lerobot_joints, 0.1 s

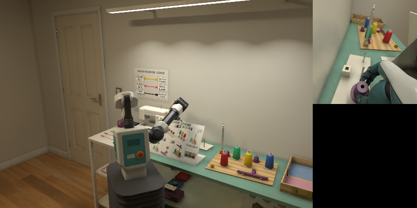R joints -26 129 72 -80 91 -13, 400 -605 106, 10 -42 -90, -97 -24 1, 25, tips 15 25 124, 24 65 126, 6 65 125, -10 42 56, -22 42 51. Torso joints 191. Base. Camera -1420 340 912, 91 -33 -26, -34 -94 -2
{"j1.pos": -26.3, "j2.pos": 129.0, "j3.pos": 72.0, "j4.pos": -79.8, "j5.pos": 91.2, "j6.pos": -12.7, "grip.pos": 26, "thumb_x.pos": 14.8, "thumb_y.pos": 25.1, "thumb_z.pos": 124.3, "index_x.pos": 24.0, "index_y.pos": 65.3, "index_z.pos": 125.7, "middle_x.pos": 5.8, "middle_y.pos": 65.3, "middle_z.pos": 125.0, "ring_x.pos": -10.3, "ring_y.pos": 42.3, "ring_z.pos": 56.1, "little_x.pos": -21.9, "little_y.pos": 41.6, "little_z.pos": 51.1, "t1.pos": 191.2, "forward.pos": 0.0, "left.pos": 0.0, "turn_left.pos": 0.0}

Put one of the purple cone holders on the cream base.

{"j1.pos": -30.3, "j2.pos": 129.1, "j3.pos": 71.9, "j4.pos": -78.8, "j5.pos": 87.8, "j6.pos": -10.9, "grip.pos": 11, "thumb_x.pos": 17.7, "thumb_y.pos": 47.6, "thumb_z.pos": 117.5, "index_x.pos": 21.9, "index_y.pos": 50.3, "index_z.pos": 120.7, "middle_x.pos": 5.8, "middle_y.pos": 56.3, "middle_z.pos": 122.0, "ring_x.pos": -10.5, "ring_y.pos": 42.4, "ring_z.pos": 55.9, "little_x.pos": -21.4, "little_y.pos": 41.3, "little_z.pos": 51.6, "t1.pos": 191.2, "forward.pos": 0.2, "left.pos": 0.0, "turn_left.pos": 0.0}
